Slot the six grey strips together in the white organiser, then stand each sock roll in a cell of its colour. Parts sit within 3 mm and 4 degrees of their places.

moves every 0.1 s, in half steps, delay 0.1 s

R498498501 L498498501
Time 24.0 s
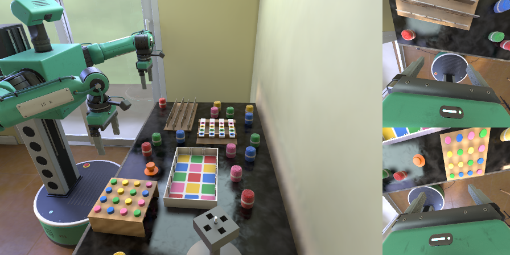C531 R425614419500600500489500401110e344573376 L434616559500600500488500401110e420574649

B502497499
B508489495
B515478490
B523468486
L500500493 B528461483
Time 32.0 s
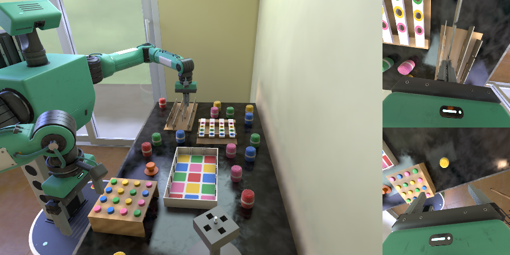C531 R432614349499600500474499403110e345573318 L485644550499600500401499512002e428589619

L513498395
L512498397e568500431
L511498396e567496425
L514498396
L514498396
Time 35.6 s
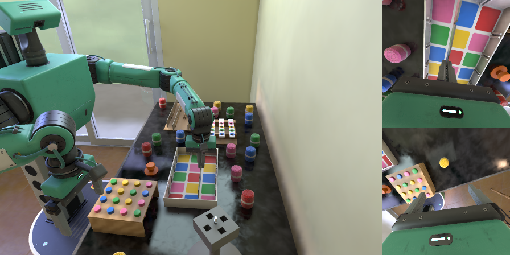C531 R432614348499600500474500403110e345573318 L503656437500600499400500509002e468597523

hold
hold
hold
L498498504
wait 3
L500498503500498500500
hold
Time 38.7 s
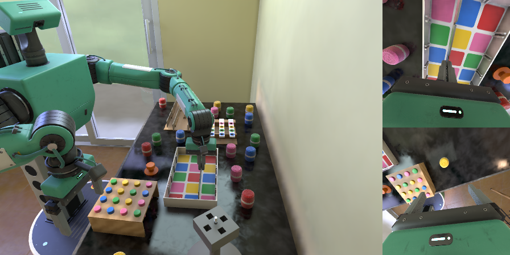C531 R432614348499600500474500403110e345573318 L503659437500600498400500509002e468598523

L498516501
L498528501e499508491
L500538503
L500542503
L498538501
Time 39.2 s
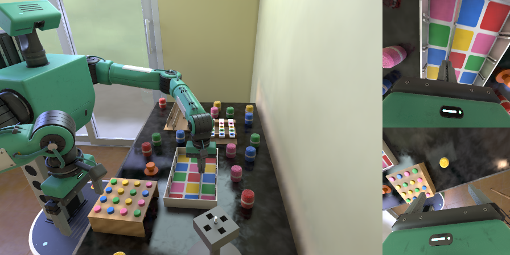C531 R432614348500600500474500403110e345573318 L503664437500600498400500510002e468600523

L498532501
L498524501
L500520503
hold
hold
L498510501
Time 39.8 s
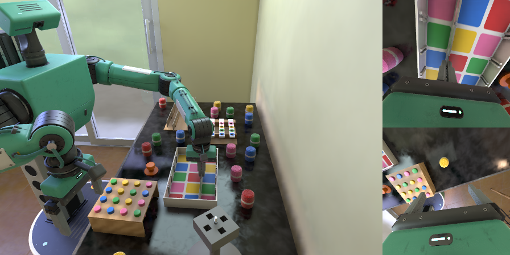C531 R431614348500600500474500403110e345573318 L503667437500600499400500509002e468602522

L497502502498500501521
hold
hold
L498496501
L498490501
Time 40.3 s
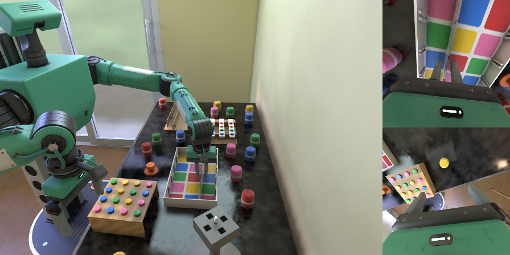C531 R432614348499600500474500403110e345573318 L503668437499600499400500509023e468602523

L498470501
L498446504
L496430515
L491426529e509458526
L484444553e509468550
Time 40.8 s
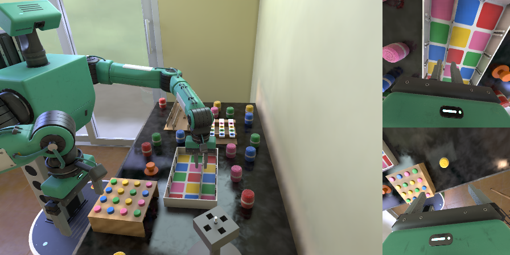C531 R432614348499600500474500403110e345573318 L502656439500600498400500509023e469598525

L477466578
L473484596
L471496600
L469500604501502502500
L469500604e484498601
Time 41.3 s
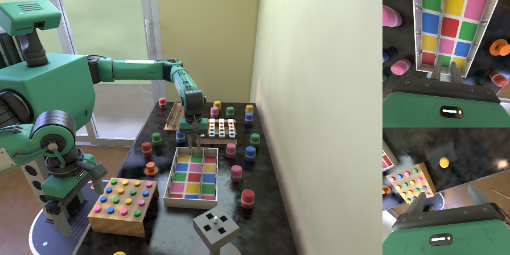C531 R432614348499600500474500403110e345573318 L496649461500600498400500510023e469593548

L470500605e478498600
L470500605e473496599
L469500604
L470500605
L471500603
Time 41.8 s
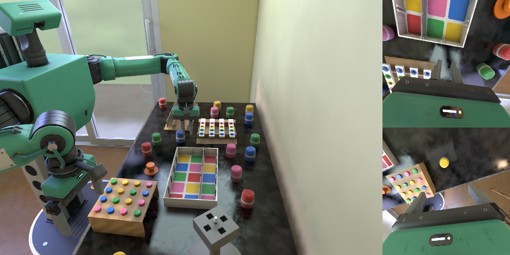C531 R432614348499600500474500403110e345573318 L487649489500600499401500510023e462592576

L470500605
L471500603501502502500
L469500604
L471500603
L471500603e425488581
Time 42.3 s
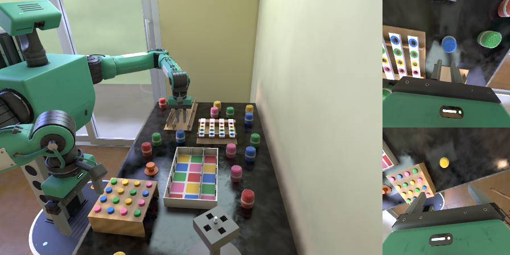C531 R432614348499600500474500403110e345573318 L479649518500600499401500511023e446592602

L469500601
L469500601
L471500603
L471498603
L471498603500502500500
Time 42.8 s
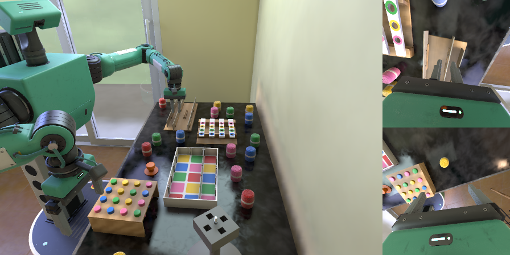C531 R432614349499600500474500403110e345573318 L470649546500600499401500511023e423590622

L471500600
L474502590
L478504575
L482514557e447496516
L486526539e468502511
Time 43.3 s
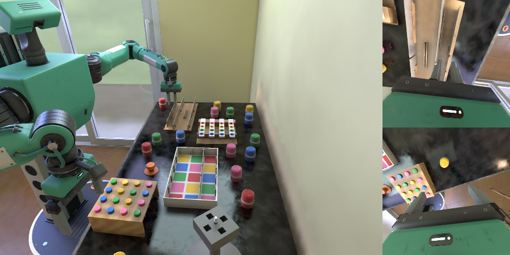C531 R432614349499600500474500403110e345573318 L463650570500600499401500512023e398586633

L494534522e489502505
L497532510e501500502
L498520504e503500500
Le504502502
hold
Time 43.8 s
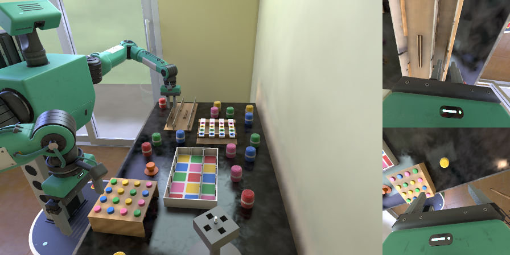C531 R432614349499600500474500403110e345573318 L461658574499600500401499512023e394586635

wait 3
L499498498
hold
L499498498
hold
hold
L499516498
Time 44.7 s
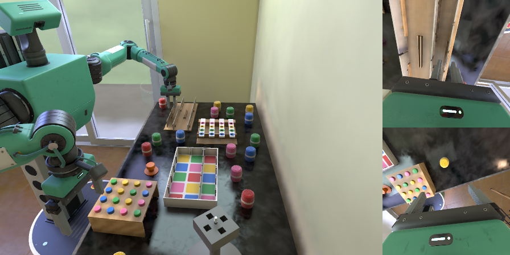C531 R432614349499600500474500403110e345573318 L462658574499600500401499512023e394586634

L499532498
L499534498
L500530500
L498516501
L497504500
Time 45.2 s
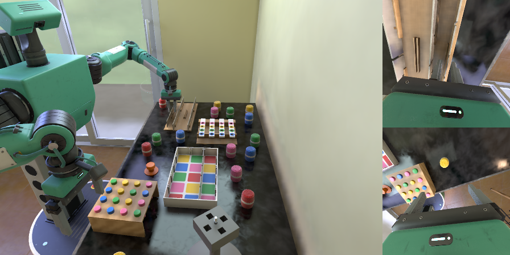C531 R432614349499600500474500403110e345573318 L462665574499600500401499512023e396587634

hold
L498498501500500500477
L498498501
hold
hold
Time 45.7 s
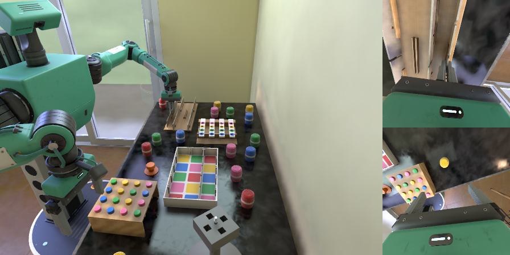C531 R432614349499600500474500403110e345573318 L462665574499600500401499512002e396587634

L499494498
L500470500
L500444500
L498426494
L500420483
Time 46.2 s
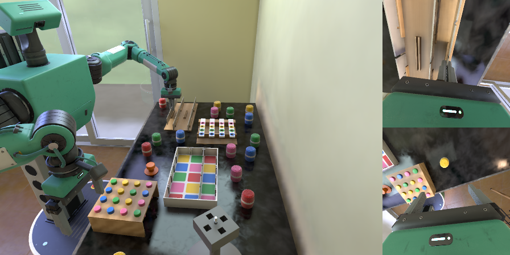C531 R432614349499600500474499403110e345573318 L462661574499600500401499512002e395586634

L507434458
L511454430
L514476411
L516490399e600508460
L517498394e603508451
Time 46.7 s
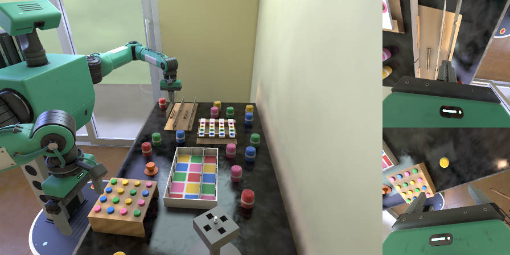C531 R432614349499600500474499403110e345573318 L465645560499600500401499512002e406588631

L517498394e603506441
L517500394500498500500e599510436
L515498395e594504429
L514498393e590508423
L517496397e581508421
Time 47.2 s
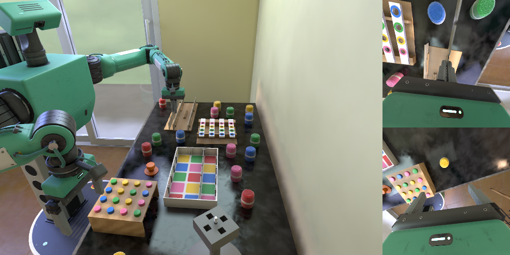C531 R432614349499600500474499403110e345573318 L470645530499600500401499511002e434589614

L517498397e577504415
L518498396
L518498396
L517498397
L515498395499498498500
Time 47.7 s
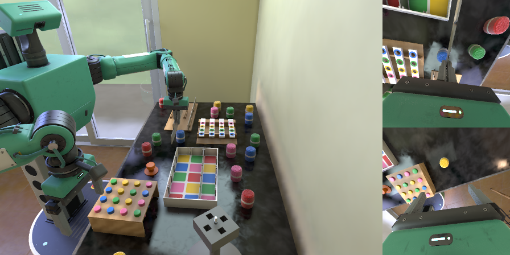C531 R432614348499600500474500403110e345573318 L476645501499600500401499511002e455591590

L515498395
L517498397e538496396
L518498396
L518498396
L517498397
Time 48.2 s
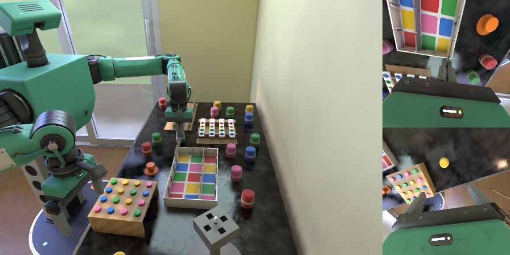C531 R432614348499600500474500403110e345573318 L482645471499600500401499510002e467591562

L517498401
L516500407
L514506423e501496420
L510514446e498504440
L506524464499498498500e497516458
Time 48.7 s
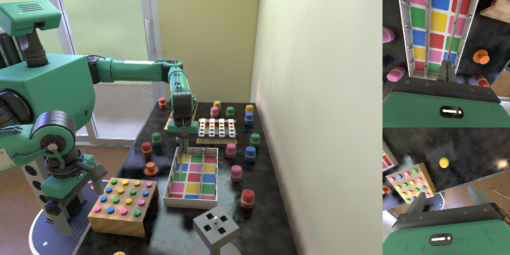C531 R432614348499600500474500403110e345573318 L487646445499600500401499510002e470591536

L504538478e496522471
L503538488499500498500
L500532497
L500520503
hold
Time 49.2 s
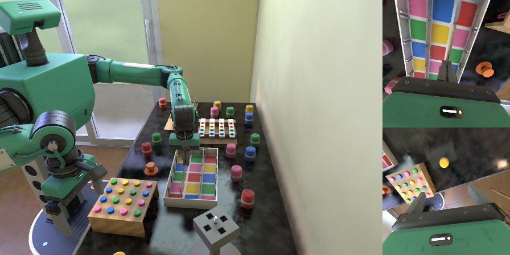C531 R432614348499600500474500403110e345573318 L488654438500600499400500509002e469596529

hold
L498496501
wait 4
L498498504
hold
hold
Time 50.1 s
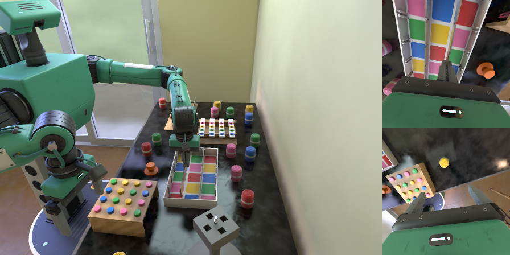C531 R432614348499600500474500403110e345573318 L488656438500600499400500509002e469596529

L500498503
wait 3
L498500501
L500504500
L498506501
L500508503
L500510503
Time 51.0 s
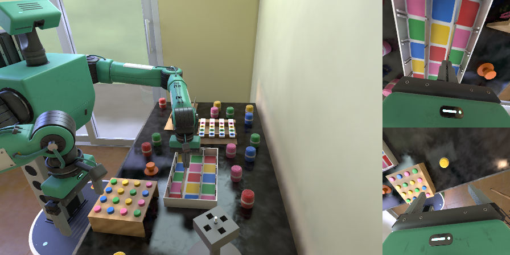C531 R432614348499600500474500403110e345573318 L488657438500600499400500509002e469597529

L498510501
L497510502
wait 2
L500504503
hold
L500506503
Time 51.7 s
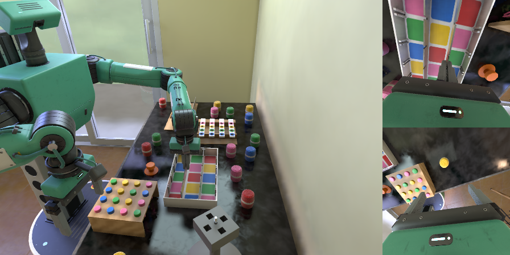C531 R432614348499600500474500403110e345573318 L488659438500600499400500509002e469598529

L500516503
L500526503
L500536503
L498542501
L500538503
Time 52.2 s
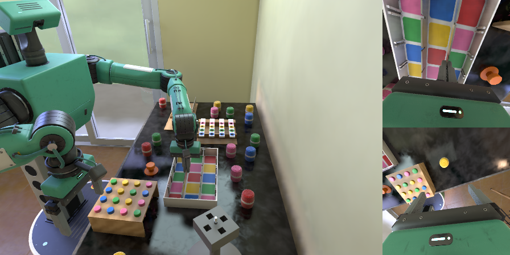C531 R432614348499600500474500403110e345573318 L488664438500600499400500509002e469601529

L500532503
L498522501
L498520501
hold
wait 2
L498512501e500500497
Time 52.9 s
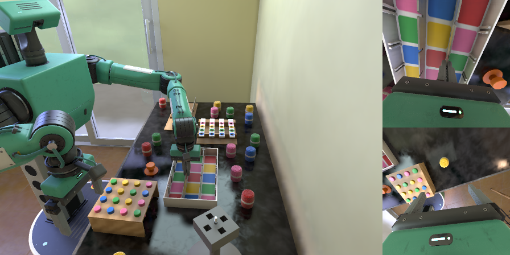C531 R432614348500600500474500403110e345573318 L488667439500600499400500509002e468603528

L498504501500500500521
L498502501
hold
hold
L497490502
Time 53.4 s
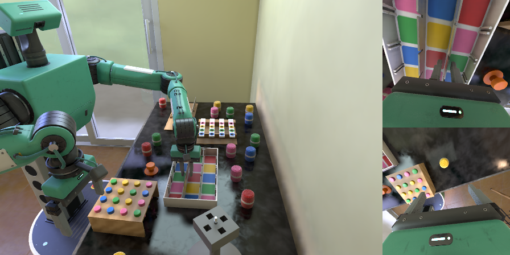C531 R432615348499600500474500403110e345573318 L488668438500600499400500509023e468603529

L500470503
L501446504
L498430514
L497426530
L499444557e505472551
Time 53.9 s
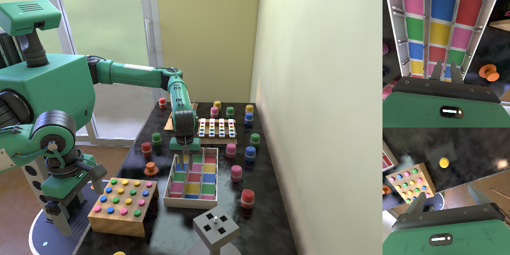C531 R432614348499600500474500403110e345573318 L488658439500600499400500510023e469598530

L501466583e502480575
L501486600501502502500e498488590
L501496608
L501498608
L501498608
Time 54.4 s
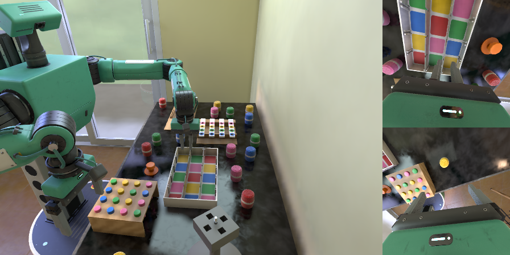C531 R432615348499600500474500403110e345574318 L488649462500600499401500510023e469593552

L501502608
L501500608e469498594
L501498608e466492589
L501500608500502500500e460492588
L501500608
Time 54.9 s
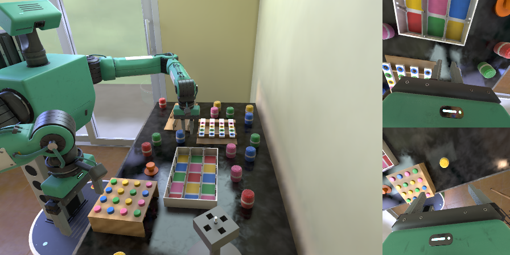C531 R432614348500600500474500403110e345573318 L488649491500600499401500510023e461592579

L503498606
L501500608
L501500608
L500498606
L502498605
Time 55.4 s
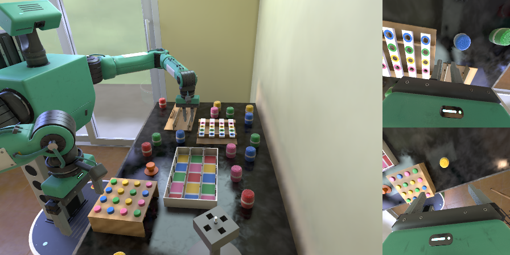C531 R432614348499600500474500403110e345573318 L488649517500600499401500511023e446592602

L502500595500502500500e445488554
L500504582
L501514563
L500526542
L499534523
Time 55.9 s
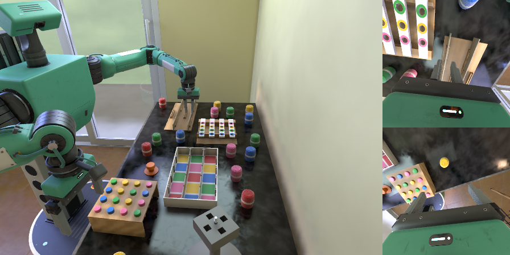C531 R432614349499600500474500403110e345573318 L489651544500600499401500512023e431590617

L498532511
L500518503
hold
hold
L498498501
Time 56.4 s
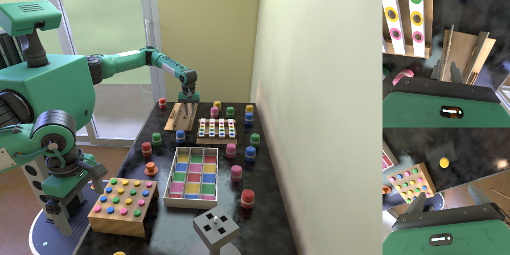C531 R432614349499600500474500403110e345573318 L489657548500600499401500512023e429592618

L498502501
L498516501
L500530500
L500538500
L500534500500500500477
L500518500
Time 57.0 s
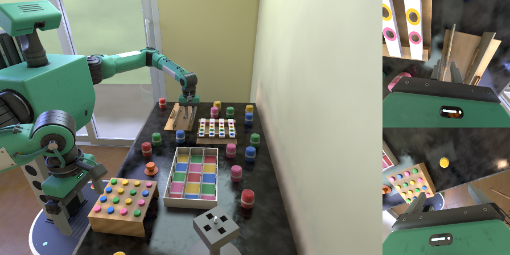C531 R432614349499600500474500403110e345573318 L489662548500600499401500512023e430594617

L498504501
hold
L498494501
L500470500
L499444498
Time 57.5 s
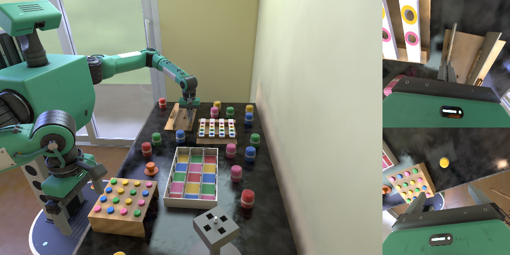C531 R432614349499600500474500403110e345573318 L489665548500600500401500512002e430594617

L498426494
L498420487e510478493
L499432468500492500500e521480485
L499454447500482500500
L500476421501472502500
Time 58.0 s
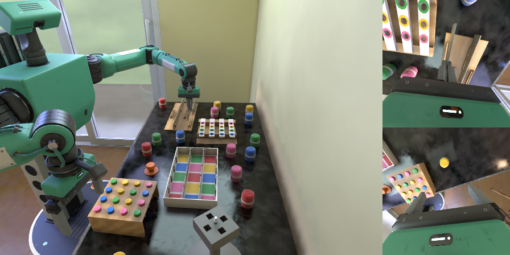C531 R432614349499600500474500403110e345573318 L489648544500600499400500510002e431590616

L501490403500462500500
L500496394500460500500
L500498394500462500500e565498426
L499498392500462500500
L499498392499462498500
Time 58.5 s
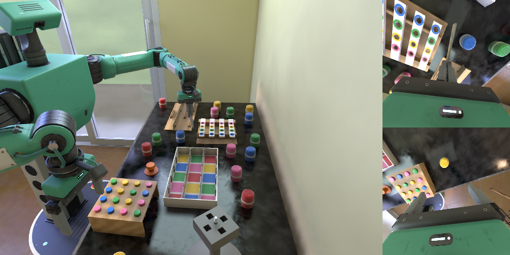C531 R432614349499600500474499403110e345573318 L490645518500600500403500477002e448590600

L500498394499462498500
L499498392500462500500
L500498394500464500500
L500498394499464498500e536500407
L500498394499462498500e531500403
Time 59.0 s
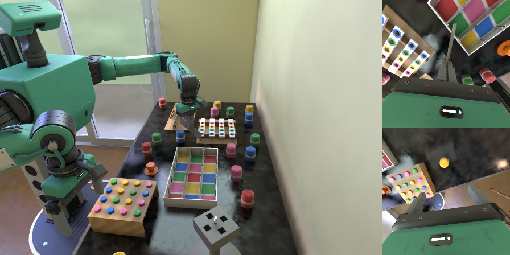C531 R432614348499600500474500403110e345574318 L491645488500600500417500444002e462591575

L499498397499462498500e526502402
L500500394499462498500e521502399
L501498396499464498500
L500496394499464498500
L500496394499462498500
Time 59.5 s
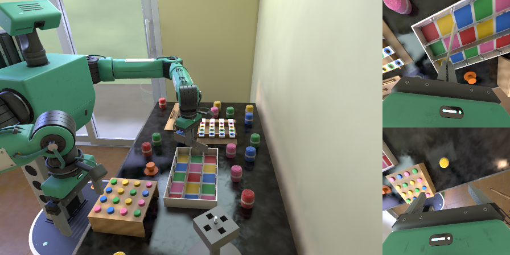C531 R432614348499600500474500403110e345573318 L492645458501600500442501418002e469591548

L500498394499462498500
L501498396497464500500e490494391
L501498403497464500500
L501498413499464498500
L500504436499470498500
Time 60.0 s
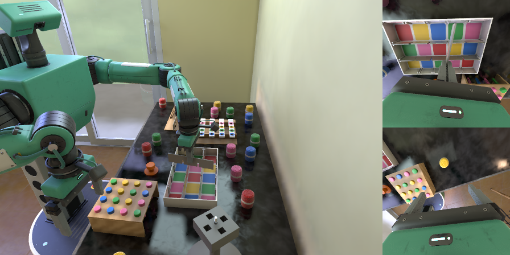C531 R432615348499600500474500403110e345574318 L493645429500600500474500403002e468591518

L500512458499482498500
L502524472499492498500
L501536477
L501538487
L499532496
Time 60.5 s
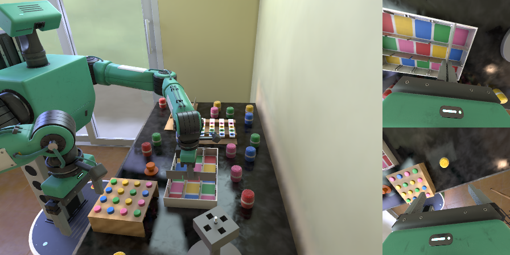C531 R432614348499600500474500403110e345573318 L493651416501600501490501400002e464594504

L498518501
L498506504
hold
hold
hold
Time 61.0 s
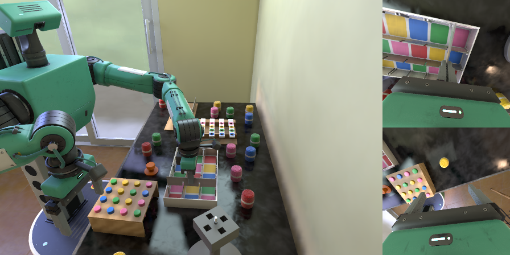C531 R432614348499600500474500403110e345574318 L493656415501600500490500401002e463597503

L500498503
L501500504498502501500
L501500504498500501500
L501500504500498500500
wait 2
L497496502
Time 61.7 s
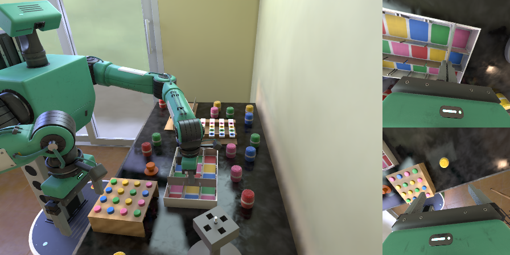C531 R432614348499600500474500403110e345574318 L494656416500600500490500400002e464597503

hold
L498498501
L498502501
L498504501
L497506502
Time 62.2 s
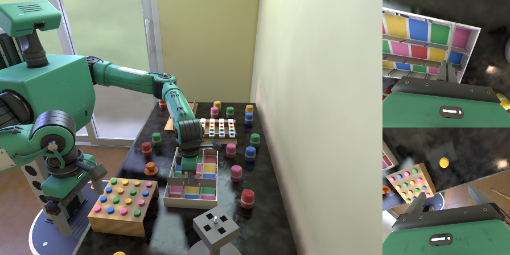C531 R432614348499600500474500403110e345574318 L494657416500600500490500400002e463597503

L498508504
L500510503
L500514503
hold
L497508502
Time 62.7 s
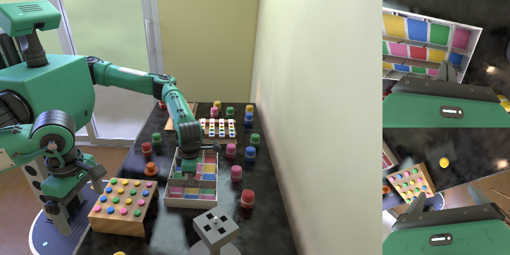C531 R432614348500600500474500403110e345573318 L494658416501600500490500400002e463598503

hold
hold
L498518504e496506495
L500530503e495508494
L500540503e494518492
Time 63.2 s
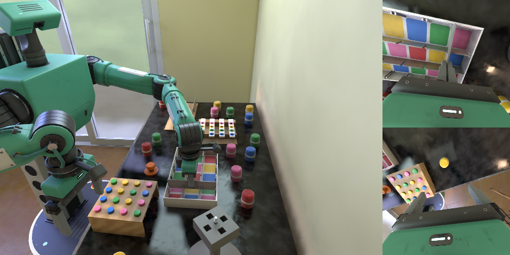C531 R432614348499600500474500403110e345573318 L494660416501600500490500400002e463598503

L500544503
L500540503
L498532504
L498524504
L498526504
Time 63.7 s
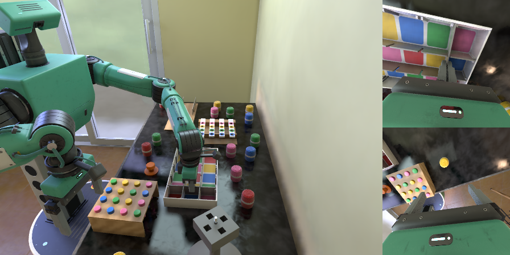C531 R432614348500600500474500403110e345573318 L494666416501600500490500400002e462602502

hold
hold
L498532504
L498536504
hold
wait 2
